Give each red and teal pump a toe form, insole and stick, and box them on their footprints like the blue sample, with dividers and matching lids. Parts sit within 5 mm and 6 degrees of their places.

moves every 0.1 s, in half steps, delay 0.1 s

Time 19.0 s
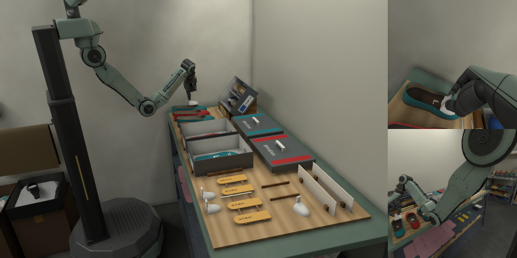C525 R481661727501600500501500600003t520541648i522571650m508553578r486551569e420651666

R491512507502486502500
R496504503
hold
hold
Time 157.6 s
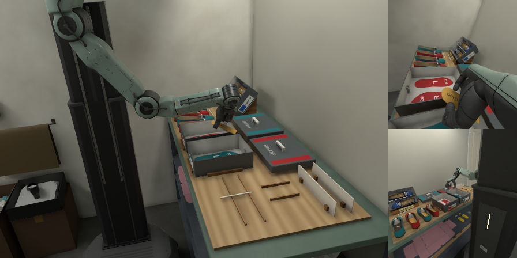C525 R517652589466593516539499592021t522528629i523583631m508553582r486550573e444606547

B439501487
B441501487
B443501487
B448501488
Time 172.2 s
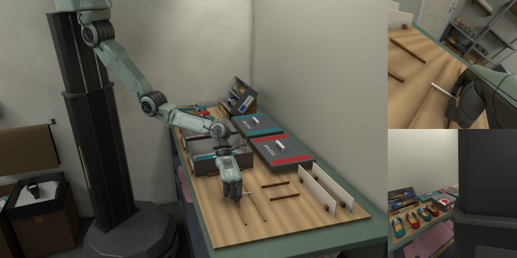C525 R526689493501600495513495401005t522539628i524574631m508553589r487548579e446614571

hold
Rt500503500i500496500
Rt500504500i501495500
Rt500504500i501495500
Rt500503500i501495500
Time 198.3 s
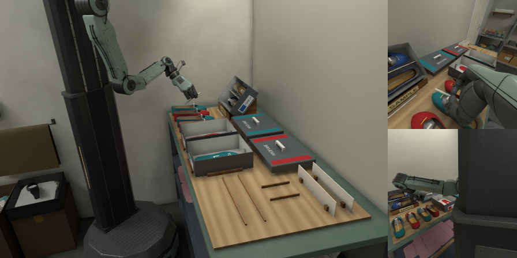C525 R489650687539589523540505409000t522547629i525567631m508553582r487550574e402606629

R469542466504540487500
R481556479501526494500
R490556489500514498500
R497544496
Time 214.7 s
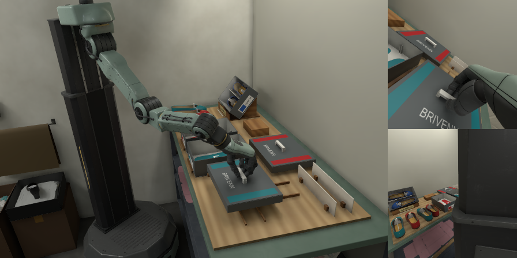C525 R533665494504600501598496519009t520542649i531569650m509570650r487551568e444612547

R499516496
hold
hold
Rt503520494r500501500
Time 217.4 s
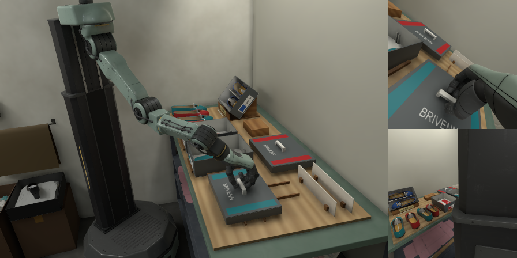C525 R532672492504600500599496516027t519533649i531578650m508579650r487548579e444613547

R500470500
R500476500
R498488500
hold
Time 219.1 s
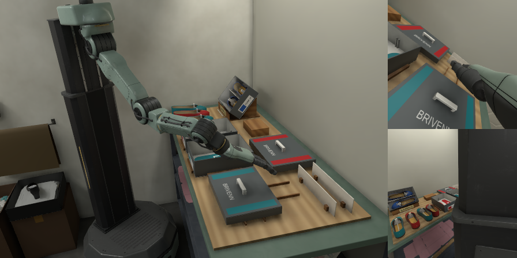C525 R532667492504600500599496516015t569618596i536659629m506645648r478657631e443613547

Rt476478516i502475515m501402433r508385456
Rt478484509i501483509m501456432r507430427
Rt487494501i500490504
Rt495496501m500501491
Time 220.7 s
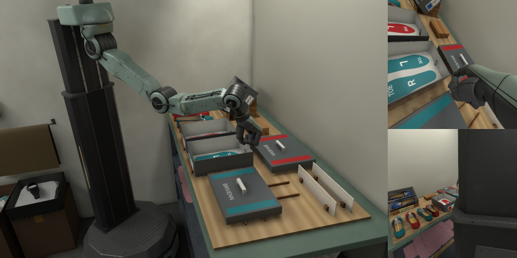C525 R541655530480595478568530567000t541593613i537631645m507548577r487545571e463606563

R523482608480454517500
R522486606478454516500
R520488606478454514500
R520486606477454512500
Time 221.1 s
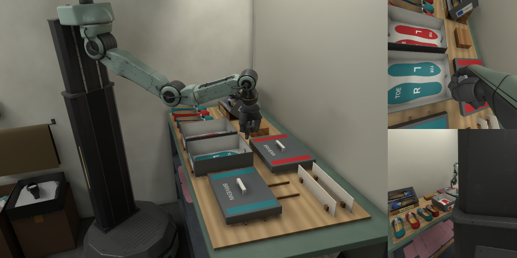C525 R546651553481587456537548579000t541593613i537631645m507548577r487545571e471605580

R518490606477454510500
R518492604475454508500
R518494604474454504500
R516498605474454502500
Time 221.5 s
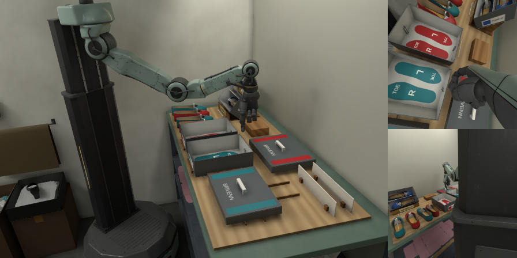C525 R550649572493578438510563577000t541593613i537631645m507548577r487545571e474607594

R514504603474454500500
R513516599475456498500
R512540593477458495500
R512562581479464495500
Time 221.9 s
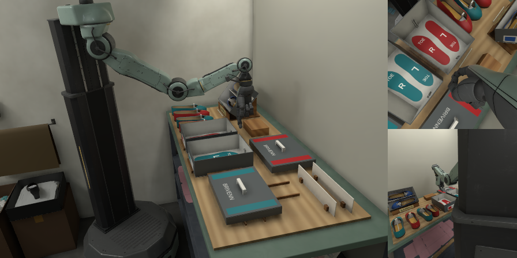C525 R555652596521562425484578560000t541593613i537631645m507548577r487545571e470614616

R510580563485472494500
R507580543489478496500
R504564526495486497500
R500540512500492498500
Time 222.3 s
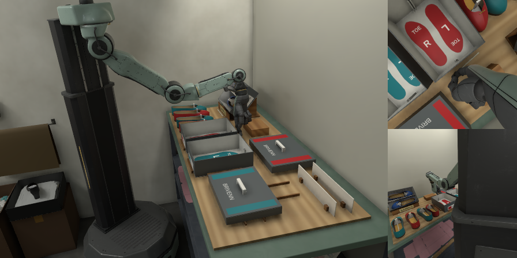C525 R557668607535554424477584549000t541593613i537631645m507548577r487545571e465619623

R499518504
hold
hold
hold
hold
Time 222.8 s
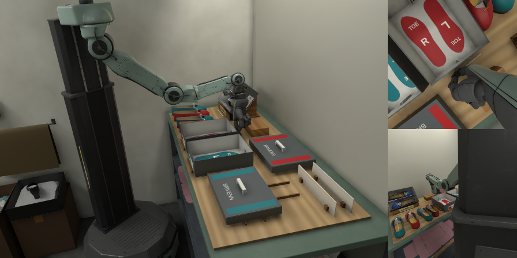C525 R557670608536555425476584549000t541593613i537631645m507548577r487545571e464620623

hold
R500498498
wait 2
R500506500498502498500
R501512504
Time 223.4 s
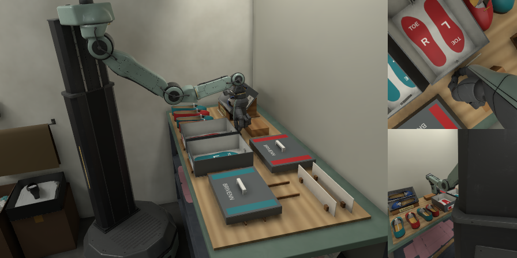C525 R557670607536555425476584549000t541593613i537631645m507548577r487545571e464620623

R496510513
R493502523
R492500528
R494500527i499502500
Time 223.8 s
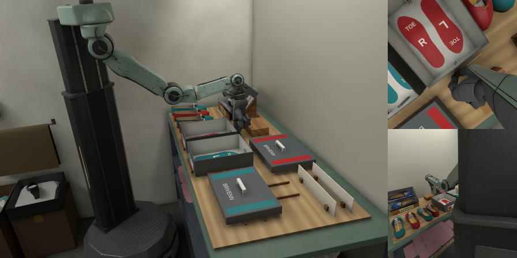C525 R557671611536553424477584548000t541593613i537630645m507548577r487545571e464620625

R494500527
R494500525
R494500525i500503499
R492500528
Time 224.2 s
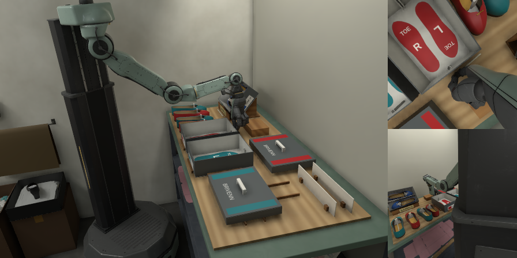C525 R555671616536553424477585548000t541593613i536630646m507548577r487545571e463620627

R492500528
R494502527i501503498
R494502527i501504498
R494500527
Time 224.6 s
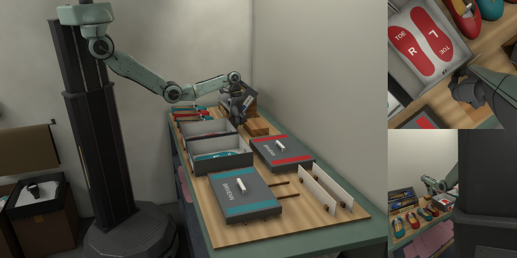C525 R554671623536553424477585548000t541593613i537630646m507548577r487545571e462620630

R494500525
R495500521
R498494510i500504498
R500488500
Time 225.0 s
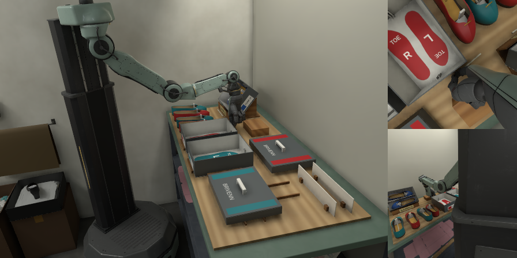C525 R553671628536553424477585548000t541593613i537631645m507548577r487545571e462620632

R501490496i500501500
Ri500498501
R500498498
Ri500498501
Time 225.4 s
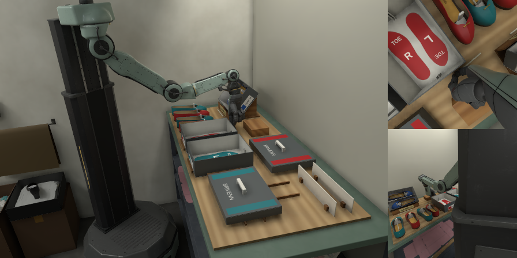C525 R553670627536554424477584549000t541593613i537634644m507548577r487545571e462620632

R500498500
R500492500
R500486500
R500488500
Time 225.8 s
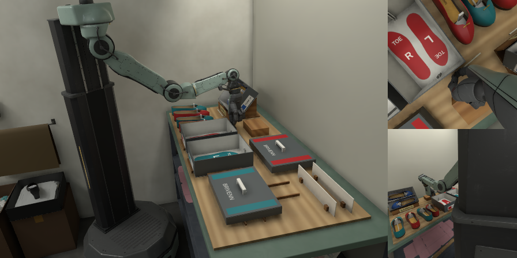C525 R553668627536554424477584549000t541593613i537632645m507548577r487545571e462620632

hold
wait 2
Rt500498503i499500500
Rt499482518i495498501m501500502
Rt492445537i489496503m501501506r500501503
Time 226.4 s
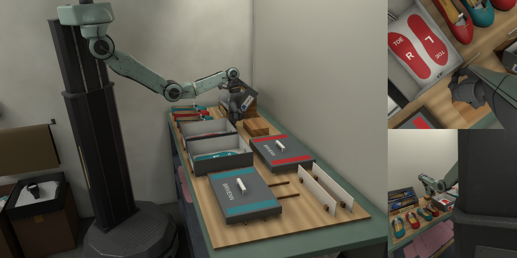C525 R553667627536554424477584549000t541593614i537632645m507548577r487545571e462620632

Rt484414532i488494503m501502509r500502505
Rt483419514i489494502r500502505
Rt486448498m500503506r500502505
Rt493476495m500503504r500502504
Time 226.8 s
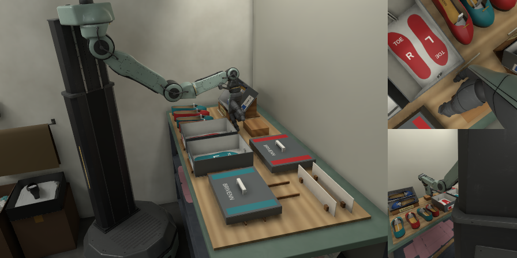C525 R553667627536554424477584549067t525502651i522626648m508550586r487547576e462620632

Ri499500500m500502503
hold
hold
R498496502502504502500t499504501i499496501
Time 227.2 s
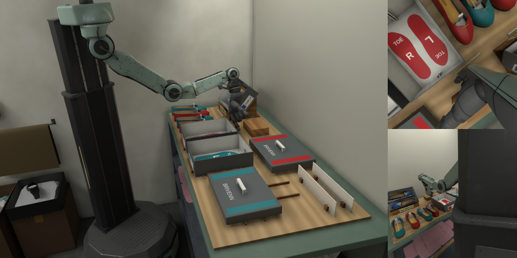C525 R553667627536554424477584549083t520487648i520626648m508553590r487549580e462620632

R499490506505510503500t499508501i499493502
R500486510509518503500t500510501i500491501
R498486512512522502500t500510500i500490500
R496486513515526504500t500510500i500490500
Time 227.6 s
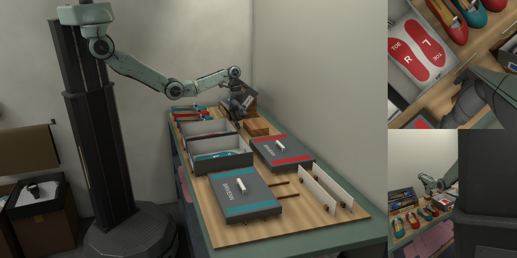C525 R552665629528558423481582554068t520497649i520616650m508553590r487549580e466615633

R496484515517530505500t500510500i500491500
R496486517519536505500t500509499i500490499
R497490519523540503500t500510494i500490493
R495492521524542500500t501511486i501490488
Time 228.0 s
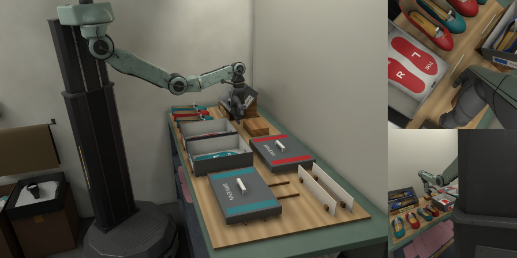C525 R551663632510567426491575566052t520508649i520604650m508553590r487549580e470610632

R493492519524544498500t502510484i502491484
R493492519526544496500t501506488i502492488
R493494519526544496500t501506493i502491494
R493494517523544494500t501508497i502491498
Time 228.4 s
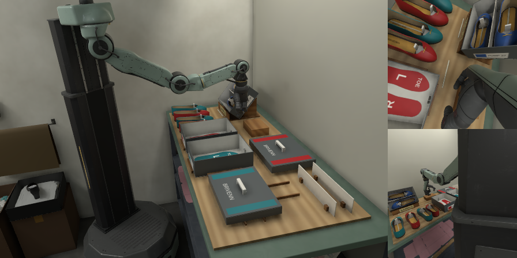C525 R548662638487581443520559578030t521522631i522589631m508553590r487549580e472610627

R491496518523546490500t500509498i501490499
R489496518523546488500t500507499
R487496518522544486500t500505500i500495500
R487496520520544485500t501506500i501495500
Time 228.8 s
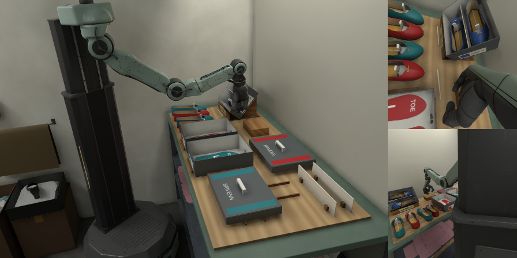C525 R546661643477591464551543575015t522532629i523578630m508553590r487549580e465619623

R487498520518544485500t500501500i500499500
R487498520518544483500t500499499i500496499m500500499r500500499
R487500520515544481500t500498500i500499500m500499500r500499500
R485504521513544480500t500503500m500499500
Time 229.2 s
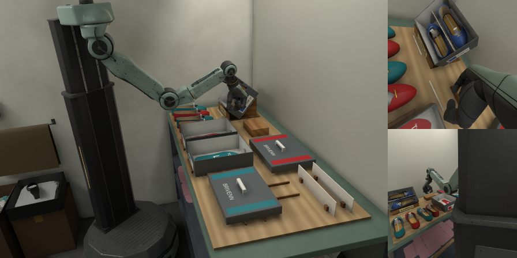C525 R543661648480596483575527561010t522534629i524575630m508553590r487549580e457628621

R485510521511542480500t500504500m500500501
R487520518509538480500t500505500m500501500
R488528516505534483500t501502499i501496499m500501499r500501499
R490540512504526487500t500499500i500499500m500501500r500501500
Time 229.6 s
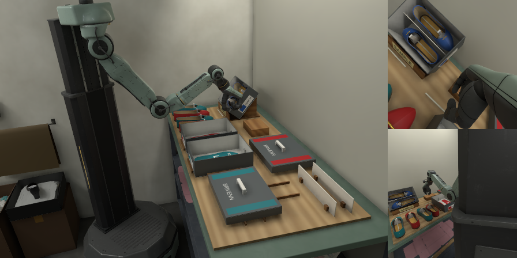C525 R541664653493600497594508532006t522538629i524574630m508552590r487548580e440640622

R494548511502518490500t500499500m500500501
R497560507501512494500t499501501i499502501m500500501
R496568503501506496500t500502500
R498564500t500501500
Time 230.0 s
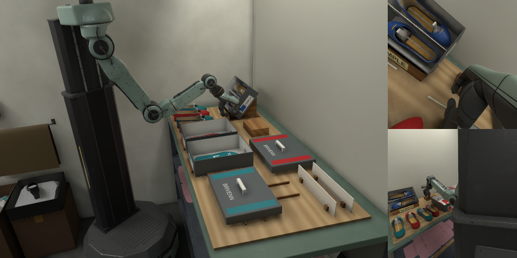C525 R540675656499600500598501520006t522538629i524573631m508553590r487549580e432644622

R498554500500502498500
R500540500
R500532500
R500516500
